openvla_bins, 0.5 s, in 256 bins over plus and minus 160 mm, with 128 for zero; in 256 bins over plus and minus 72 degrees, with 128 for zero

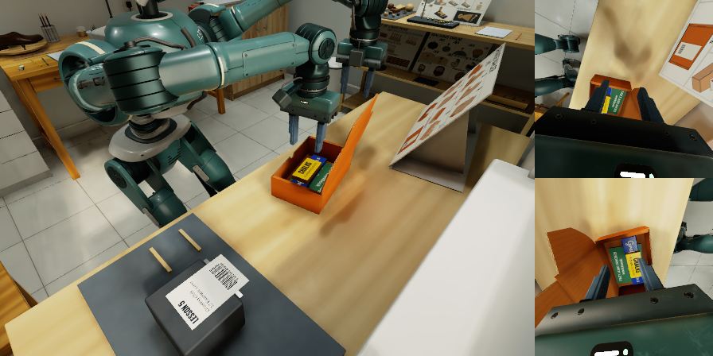R 87 -80 668, 1 77 64, -85 -33 41, 50. L 234 -234 800, 2 77 63, 86 31 -41, 50. Base. Camera 1339, -1 -76 -64

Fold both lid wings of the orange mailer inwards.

154 145 59 127 129 127 116 151 157 81 127 129 128 117 128 128 128
